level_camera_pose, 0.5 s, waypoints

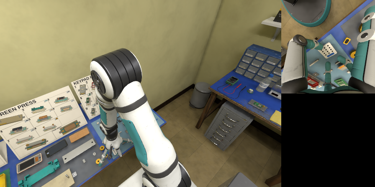R -152 825 380, 0 100 0, -58 0 81, 55, tips 0 -35 136, 113 -37 129, 21 29 137, -21 29 137, -113 -37 129. Base. Camera 849, 0 69 73, 100 0 0
R462706345500600500442500581055t500500500i500500500m500500500r500500500l500500500 B500500500

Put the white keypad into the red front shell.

R462710345500600500442500581055
